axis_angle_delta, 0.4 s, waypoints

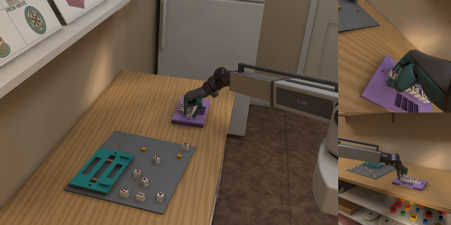R 707 -428 844, 9 3 -100, 98 16 9, 9, tips 16 27 123, 15 68 123, 7 33 71, -8 29 65, -17 31 56. Base. Camera 182 1266 1753, 31 -83 -46, -93 -37 5

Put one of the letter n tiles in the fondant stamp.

position: 0.0 0.7 2.2; rotation: 0.00 -0.05 -1.00 1.0; gripper: 1.6; thumb: 0.0 -0.5 -0.1; index: 0.0 0.4 0.0; middle: -0.1 0.2 1.3; ring: -0.1 0.2 1.2; little: -0.1 0.1 1.1
base: 0.0 0.0 0.0
